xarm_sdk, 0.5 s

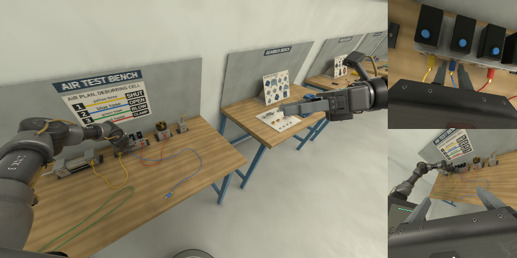R 456 -203 546, 21 88 -44, 82 -40 -41, 110. L 646 510 58, 38 28 -88, 59 -81 0, 26. Base. Camera 135 9 736, 75 8 -66, 11 -99 0
right.set_servo_cartesian([455.7, -203.2, 546.3, -136.7, -53.2, 27.1])
right.set_gripper_position(850)
left.set_servo_cartesian([645.6, 509.7, 57.6, -179.9, -28.0, 36.0])
left.set_gripper_position(204)
base.move(0.0, 0.0, 0.0)

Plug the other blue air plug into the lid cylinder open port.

right.set_servo_cartesian([455.0, -203.3, 546.5, -136.7, -53.2, 27.1])
left.set_servo_cartesian([595.7, 443.4, 113.1, -180.4, -27.1, 52.6])
base.move(0.4, 0.0, 0.0)
